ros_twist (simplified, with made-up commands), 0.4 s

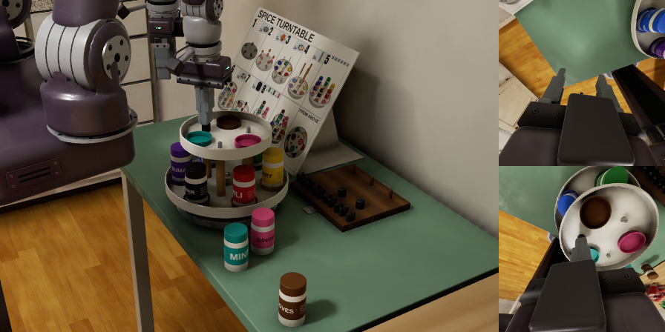R 355 -36 181, 0 0 -100, 53 -85 0, 0. L 409 197 201, 1 0 -100, -67 -74 0, 60. Base. Camera -275 -1000 704, 53 69 -48, 79 -61 0

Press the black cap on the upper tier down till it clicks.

right_twist: {linear: {x: 0.003, y: -0.001, z: 0.028}, angular: {x: 0.01, y: 0.00, z: 0.00}}
right_gripper: {position: 0.000}
left_twist: {linear: {x: 0.002, y: 0.000, z: -0.001}, angular: {x: 0.00, y: 0.00, z: 0.00}}
left_gripper: {position: 0.060}
cmd_vel: {linear: {x: 0.000, y: 0.000}, angular: {z: 0.000}}
